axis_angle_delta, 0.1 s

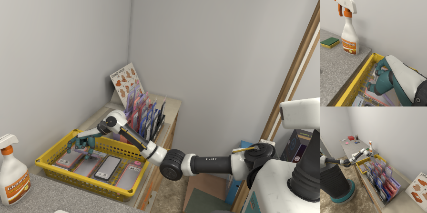R 694 -283 997, 8 43 -90, 100 -1 9, 39, tips 16 20 124, 21 42 63, 3 106 125, -10 38 59, -21 38 54. Base. Camera 316 398 1650, 9 -89 -45, -98 -16 13

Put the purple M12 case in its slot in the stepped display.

position: -0.2 -1.8 2.5; rotation: 0.99 -0.11 0.00 8.3; gripper: 2.5; thumb: 0.0 0.7 -0.1; index: 0.0 0.0 0.0; middle: 0.1 -0.7 0.1; ring: 0.0 0.0 0.0; little: 0.1 0.0 0.0
base: 0.0 0.0 0.0
